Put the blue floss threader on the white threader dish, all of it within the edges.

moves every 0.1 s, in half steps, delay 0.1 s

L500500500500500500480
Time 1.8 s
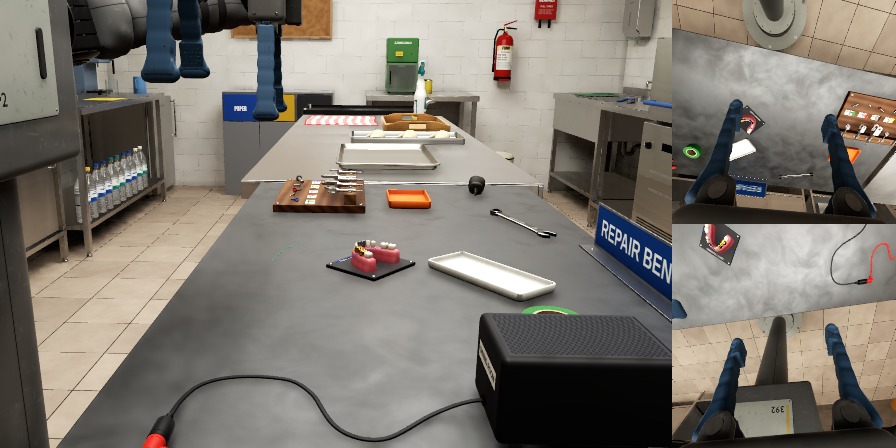C514 R455506418500600500498500400124e453461337 L473521482500600500502500600124e459472562

L504502496500498500500
L508508490500492498461
L516518476502484496500
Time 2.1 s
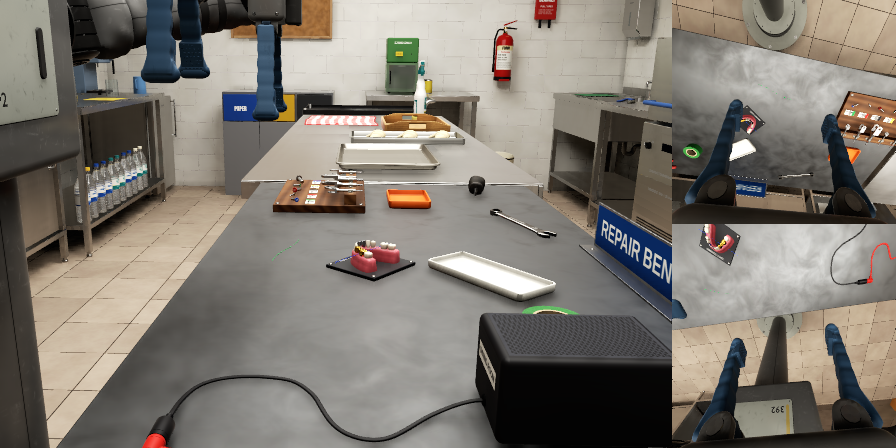C514 R455506418500600500498500400124e453461337 L473521481500600500501500600124e460473562

L527530460502474494460
L535538449504466494460
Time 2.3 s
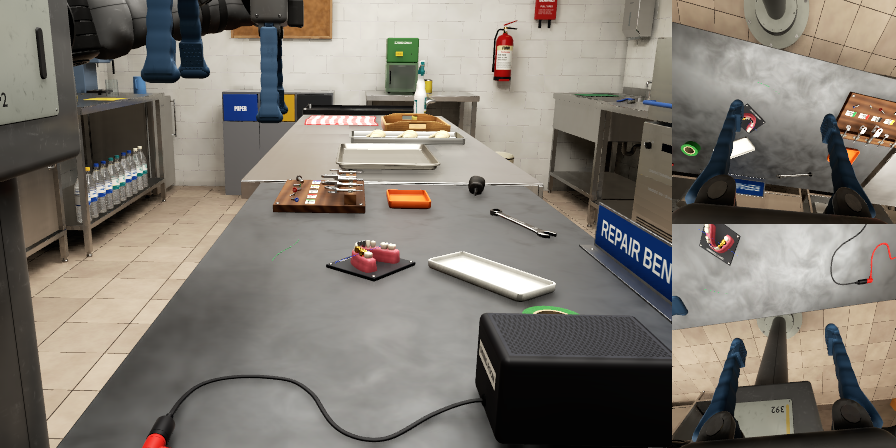C514 R455506418500600500498500400124e453461337 L475523478502600501494499600087e462473559

L541544441504460492460
L545546437502458492473
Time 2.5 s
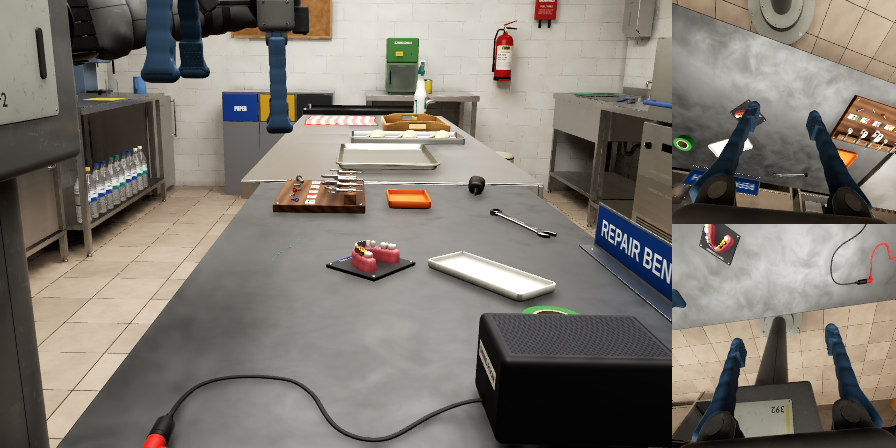C514 R455506418500600500498500400124e453461337 L478527473503600502482498598057e466475554

L547546435502458490469
L545548435502458490500
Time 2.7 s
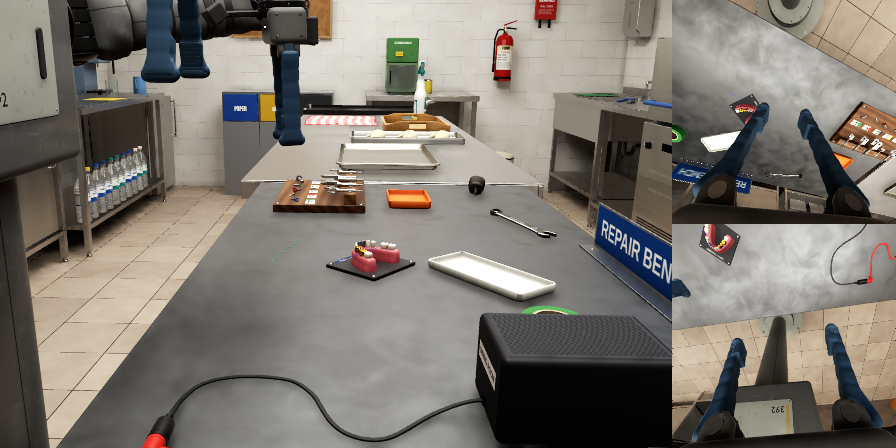C514 R455506418500600500498500400124e453461337 L481530469504600503473498596040e470477548

L545548437504456490500
L545550437502456490500
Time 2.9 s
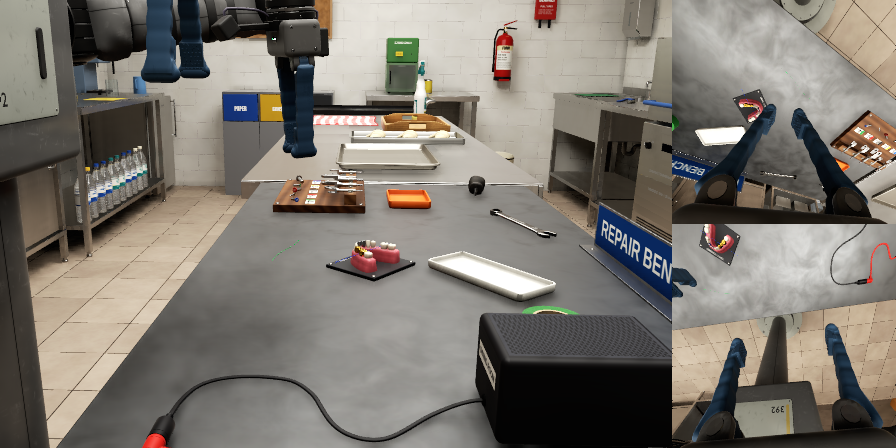C514 R455506418500600500498500400124e453461337 L485534464506600505461498592026e473479541

L545552437502456490500e529536422
L543554437502460490500e525540424
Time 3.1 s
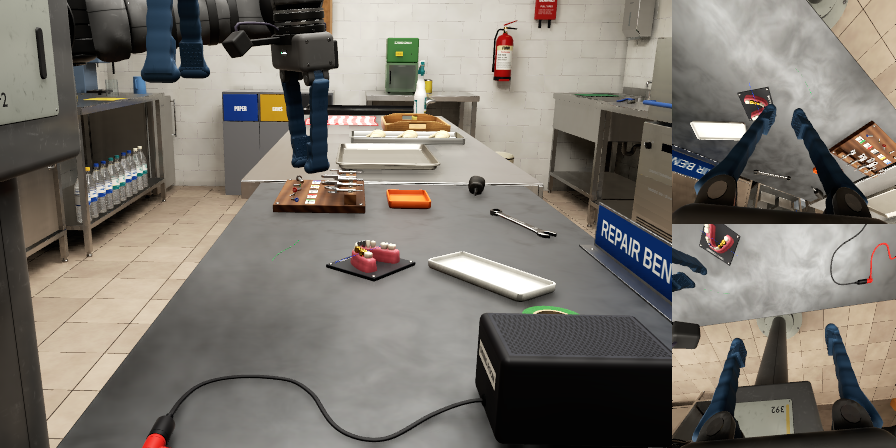C514 R455506418500600500498500400124e453461337 L489538459508599508449498586026e475481535

L541556441502462490500
L537558449502468490500
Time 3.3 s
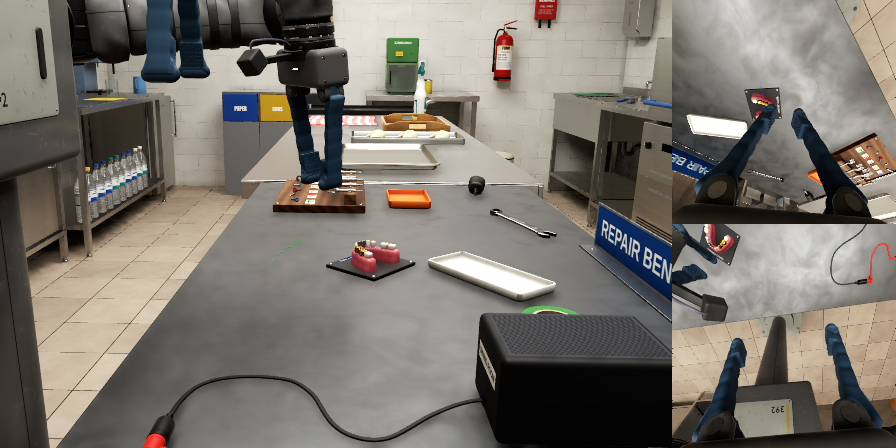C514 R455506418500600500498500400124e453461337 L493543453509599510439498579026e478485528

L531560459502474492500
L521556470502482494500
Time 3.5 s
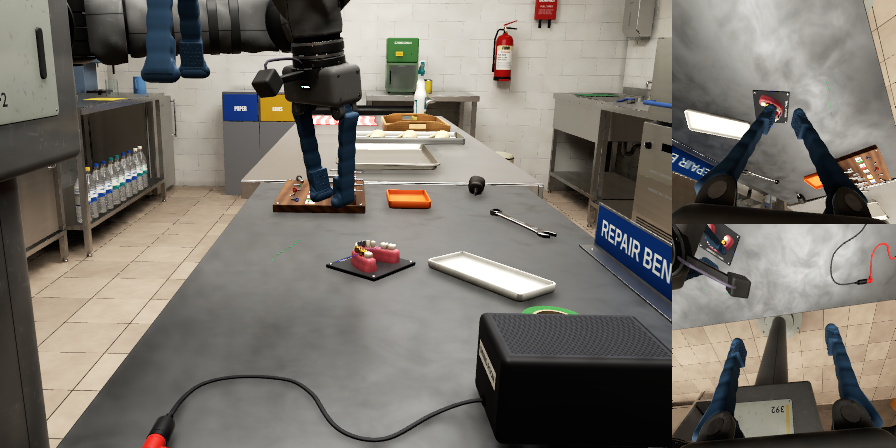C514 R455506418500600500498500400124e453461337 L496548449510599512431499573026e479488523

L514542482500488496500
L506528490
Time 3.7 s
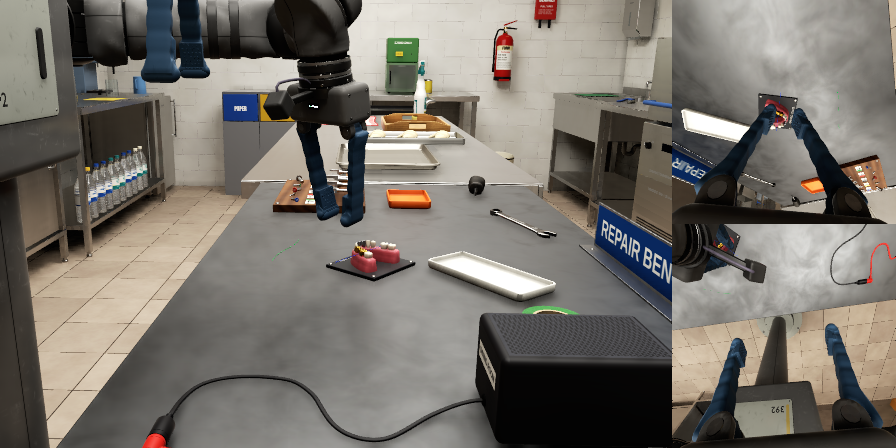C514 R455506418500600500498500400124e453461337 L498552446511599513428499569026e479490520

L504514496
hold
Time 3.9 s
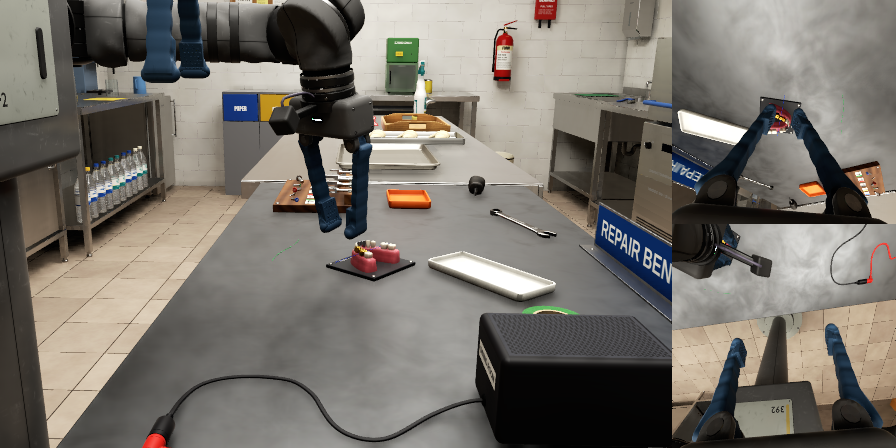C514 R455506418500600500498500400124e453461337 L498554446511599513426499568026e479491520

hold
hold
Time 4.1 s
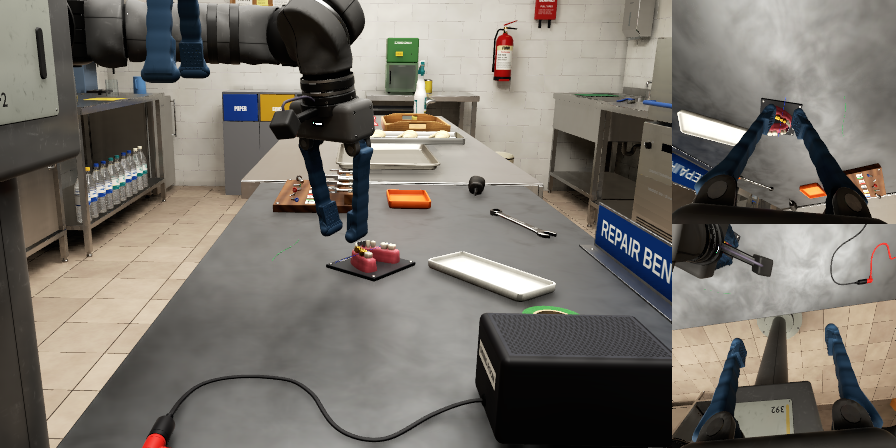C514 R455506418500600500498500400124e453461337 L499555446512599513426500568026e479491520

L500508500500500500495
L500516500500500500489
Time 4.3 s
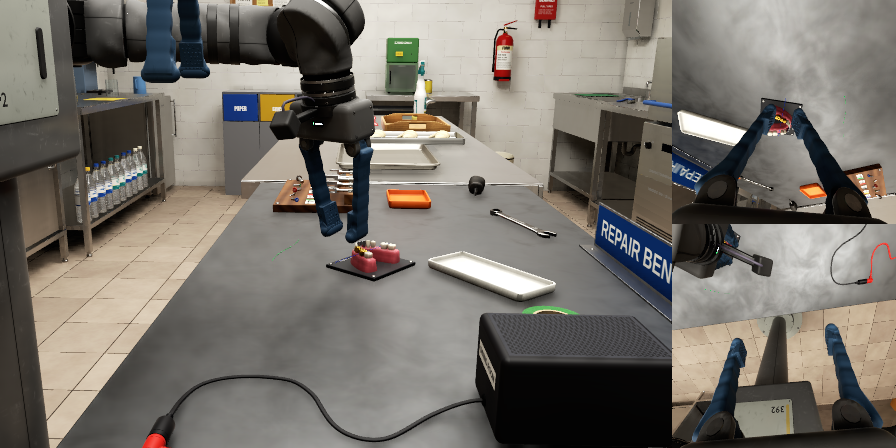C514 R455506418500600500498500400124e453461337 L499555446512599513427500568026e479491520

L500530500
L500538500
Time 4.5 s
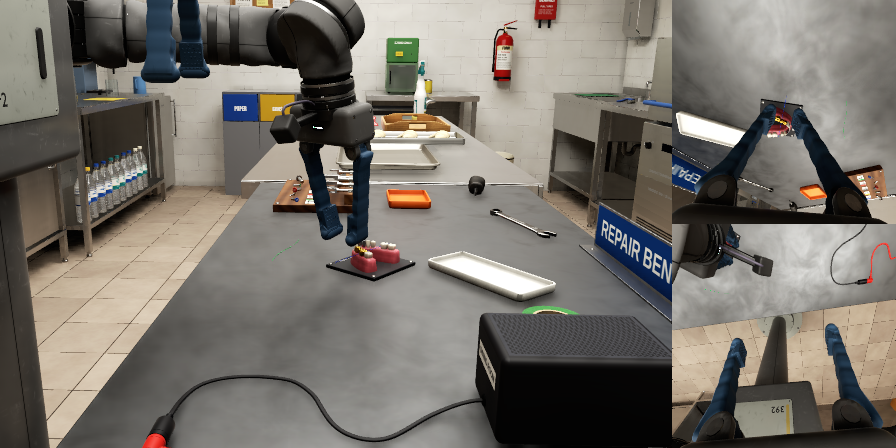C514 R455506418500600500498500400124e453461337 L499557446512599513426500568020e479493520

L500542498
L500540498e498532498
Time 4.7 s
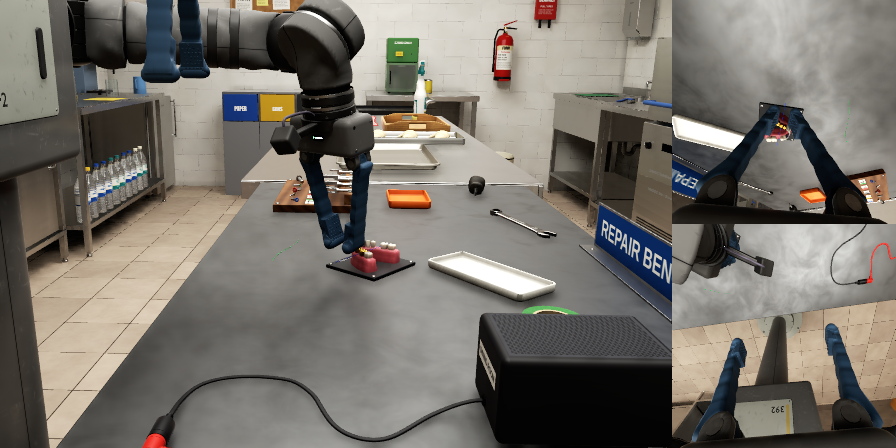C514 R455506418500600500498500400124e453461337 L499561446512599513426500568015e479495520

L500534500
L500526500
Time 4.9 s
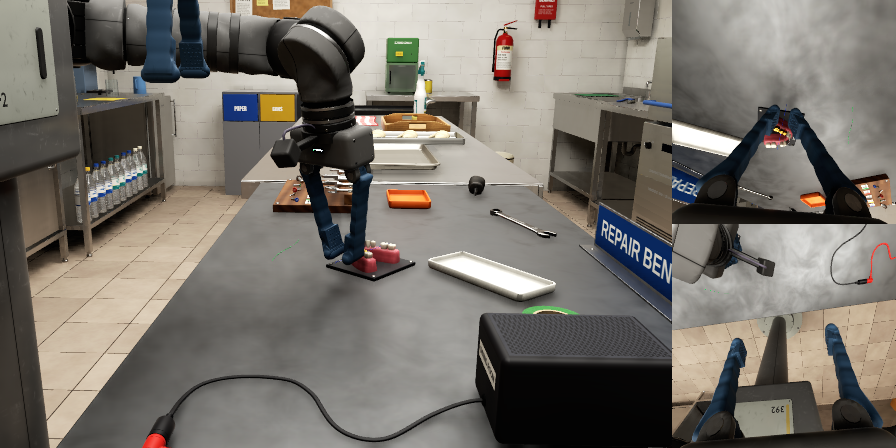C514 R455506418500600500498500400124e453461337 L499565445511599513426500568015e479498520

L500516500
hold
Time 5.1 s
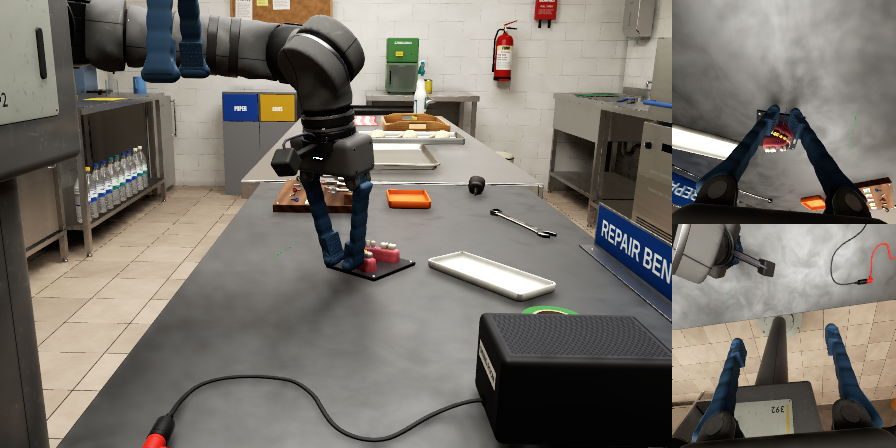C514 R455506418500600500498500400124e453461337 L499566445511599513426500568015e479499520

hold
L500500500500500500485
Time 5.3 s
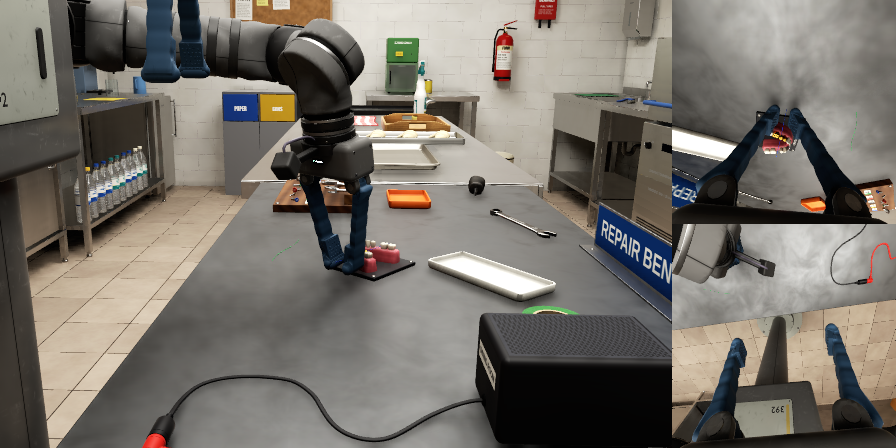C514 R455506418500600500498500400124e453461337 L499566445512599513426500568015e479499520

hold
hold
hold
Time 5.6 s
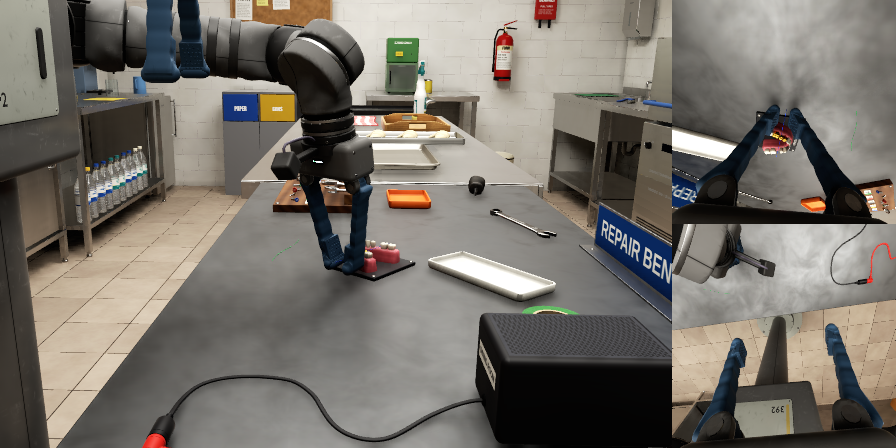C514 R455506418500600500498500400124e453461337 L499566445511599513426500568003e479499520

hold
L496500494
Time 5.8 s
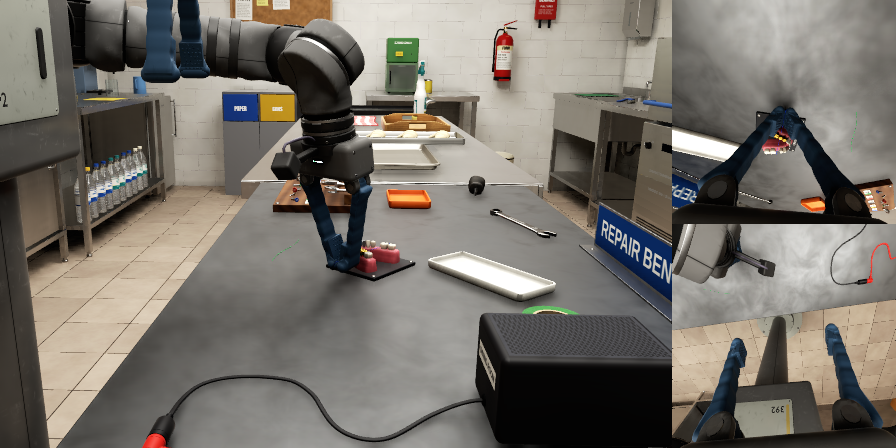C514 R455506418500600500498500400124e453461337 L499566445511599513426500568000e479499520

L490500488
L480500478
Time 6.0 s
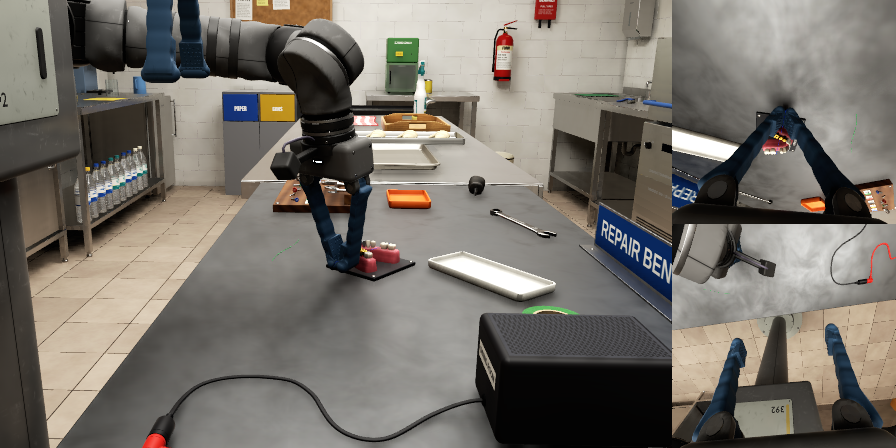C514 R455506418500600500498500400124e453461337 L498566444511599513426500568000e479499519

L471500469
L465500463
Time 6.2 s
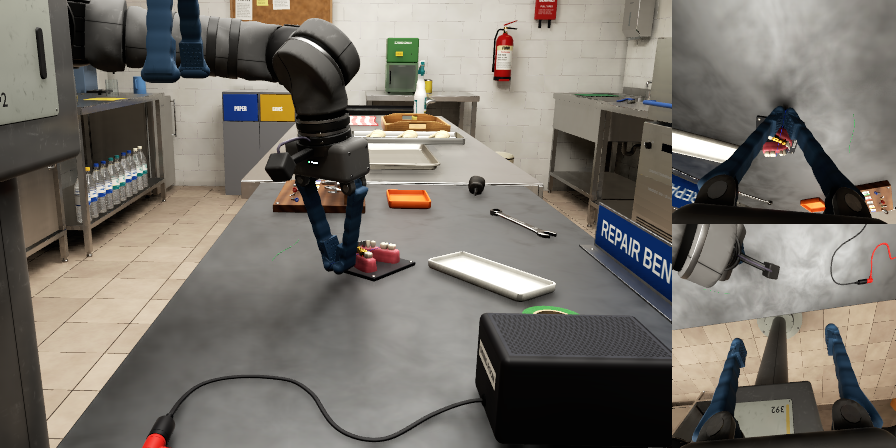C514 R455506418500600500498500400124e453461337 L495566441512599513426500568000e479499517

L463500461
L463500461
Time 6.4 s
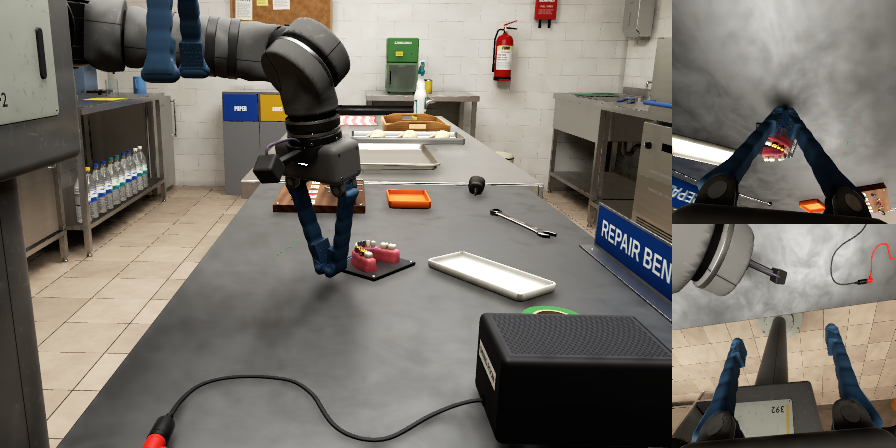C514 R455506418500600500498500400124e453461337 L493566439512598513426500568000e480499514

L463500461
L463500459
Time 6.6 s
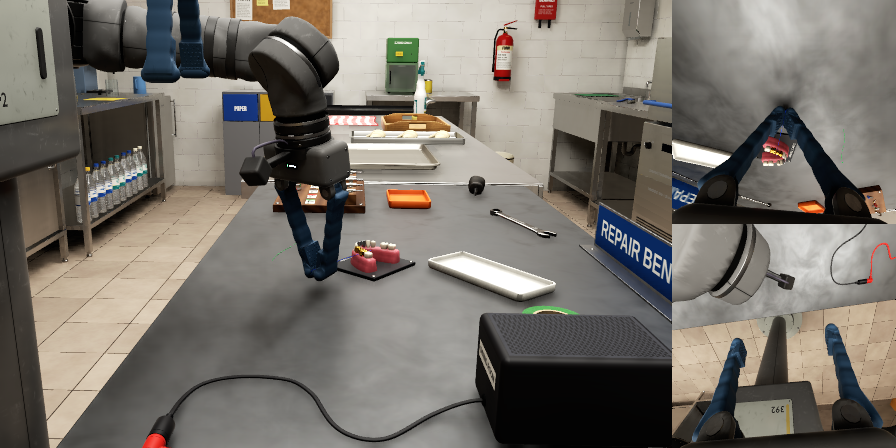C514 R455506418500600500498500400124e453461337 L489566435512598513426500568000e480499511

L465498461e501490460
L467490463e501482462
